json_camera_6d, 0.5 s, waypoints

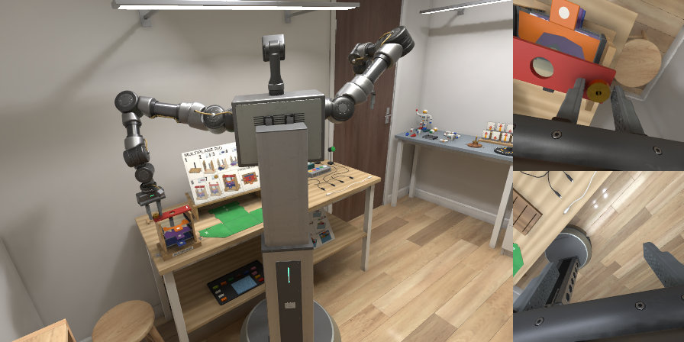R 561 -341 1550, 8 92 37, 100 -7 -3, 110. L -456 198 1298, 8 92 38, -78 29 -55, 35. Base. Camera 840, -8 -92 -37
{"right": {"position": [0.561, -0.341, 1.550], "rotation": [0.005, -0.374, 0.927, 0.997, -0.070, -0.034], "gripper": 0.110}, "left": {"position": [-0.456, 0.198, 1.298], "rotation": [0.618, 0.254, -0.744, -0.782, 0.293, -0.549], "gripper": 0.035}, "base": [0.000, 0.000, 0.000]}

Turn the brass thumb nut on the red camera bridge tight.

{"right": {"position": [0.561, -0.341, 1.550], "rotation": [0.005, -0.374, 0.927, 0.997, -0.071, -0.034], "gripper": 0.110}, "left": {"position": [-0.456, 0.198, 1.297], "rotation": [0.370, 0.325, -0.870, -0.926, 0.210, -0.315], "gripper": 0.022}, "base": [0.000, 0.000, 0.000]}
